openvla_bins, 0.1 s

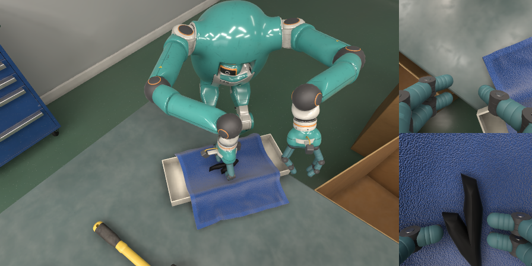R 89 122 861, 2 60 80, -28 -76 58, 45, tips 0 -32 130, 12 30 131, -12 30 131. L 315 113 743, 13 89 44, -97 2 26, 29, tips 0 24 145, 12 -22 146, -12 -22 146. Camera 773, -1 -60 -80

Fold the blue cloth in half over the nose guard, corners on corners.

128 124 123 128 128 128 92 128 128 128 128 128 128 128 128 128 128 128 128 128 128 128 59 128 128 128 128 128 128 128 128 128
